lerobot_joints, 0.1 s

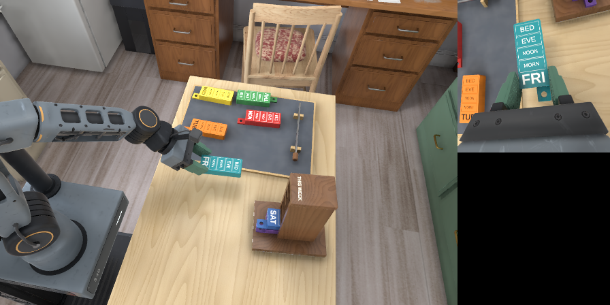R joints -45 -1 128 113 -32 95, 429 234 89, 74 4 -67, 5 -100 0, 45. Torso joints 362. Base. Camera 567 -211 809, -8 56 -83, 99 17 1
{"j1.pos": -44.6, "j2.pos": -0.7, "j3.pos": 127.6, "j4.pos": 113.0, "j5.pos": -32.2, "j6.pos": 94.5, "grip.pos": 48, "t1.pos": 361.9, "forward.pos": 0.0, "left.pos": 0.0, "turn_left.pos": 0.0}

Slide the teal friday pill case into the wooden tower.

{"j1.pos": -34.9, "j2.pos": -2.4, "j3.pos": 126.6, "j4.pos": 116.7, "j5.pos": -25.9, "j6.pos": 83.0, "grip.pos": 42, "t1.pos": 361.9, "forward.pos": 0.1, "left.pos": 0.0, "turn_left.pos": 0.0}
